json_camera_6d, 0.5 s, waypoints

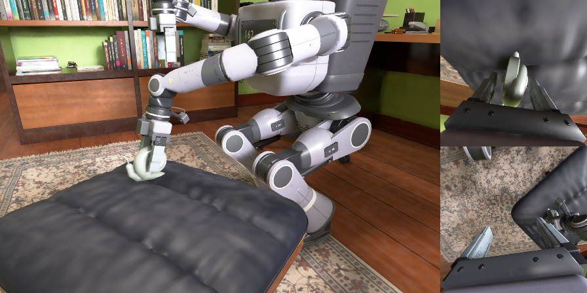R -170 -284 952, 0 93 36, 41 33 -85, 94. L -195 43 823, -23 95 21, 54 30 -78, 68. Camera 806, 0 -93 -36
{"right": {"position": [-0.170, -0.284, 0.952], "rotation": [0.912, -0.152, 0.381, 0.410, 0.328, -0.851], "gripper": 0.094}, "left": {"position": [-0.195, 0.043, 0.823], "rotation": [0.806, 0.067, 0.587, 0.545, 0.302, -0.782], "gripper": 0.068}}

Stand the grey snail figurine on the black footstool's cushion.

{"right": {"position": [-0.170, -0.284, 0.952], "rotation": [0.912, -0.152, 0.381, 0.410, 0.328, -0.851], "gripper": 0.094}, "left": {"position": [-0.197, 0.049, 0.825], "rotation": [0.806, 0.069, 0.587, 0.544, 0.303, -0.782], "gripper": 0.028}}
